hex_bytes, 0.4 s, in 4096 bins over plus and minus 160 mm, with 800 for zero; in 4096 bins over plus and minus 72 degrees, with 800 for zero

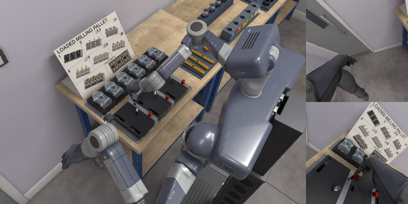R -57 1132 845, 1 100 0, -77 1 64, 7, tips 15 30 124, 16 59 126, 7 45 63, -10 43 56, -22 42 51. L -211 944 412, 7 99 -13, 97 -10 -24, 96, tips 15 12 123, 21 -106 124, 4 -106 125, -13 -107 122, -28 -104 102. Base. Camera 1215, 3 81 59, 100 -3 0

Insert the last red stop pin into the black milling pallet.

7EE82A86F8378087FFFFF800800800800800800800800800800800800800800800800800800800800800000800800800800800800800800800800800800800800800800800800
